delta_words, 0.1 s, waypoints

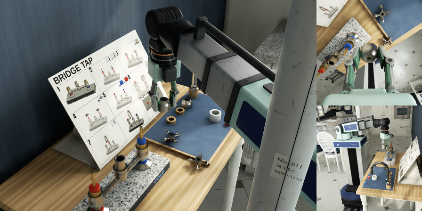R 17 518 795, 1 100 0, 93 -1 36, 40. Camera 724, 0 55 83, 100 0 0

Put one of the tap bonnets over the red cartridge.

R left 44 near 60 ccw 7 close 10
